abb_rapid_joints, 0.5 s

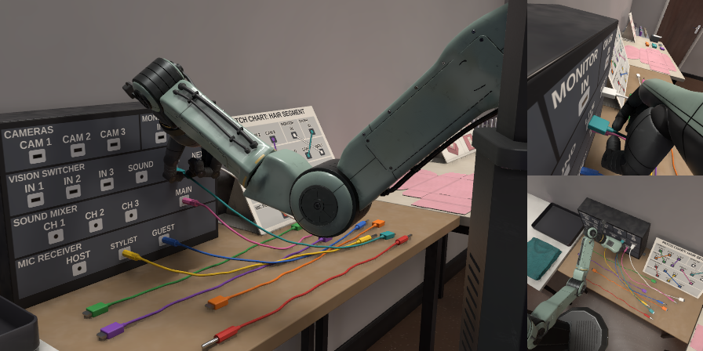R joints -70 38 85 -46 -107 94, 446 563 950, 25 30 -92, 80 -60 2, 3, tips 22 36 128, 25 65 131, 8 52 90, -13 48 80. Torso joints 580. Base. Camera -597 242 1205, 96 15 -22, 16 -99 0
MoveAbsJ [-70.2,38.0,84.7,-45.6,-106.8,94.4], vmax, fine, tool0;
g_MoveTo 3.3;
Set_thumb [22.3,36.3,128.5];
Set_index [24.8,65.2,130.8];
Set_middle [8.3,52.3,89.8];
Set_ring [-13.4,48.0,79.6];
Set_torso [579.9];
Set_base [0.0,0.0,0.0];

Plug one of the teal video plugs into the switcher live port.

MoveAbsJ [-69.9,39.1,82.6,-45.2,-105.9,95.0], vmax, fine, tool0;
g_MoveTo 0.0;
Set_thumb [24.9,59.4,118.6];
Set_index [29.4,46.5,119.5];
Set_middle [8.4,52.3,81.9];
Set_ring [-13.4,48.1,73.6];
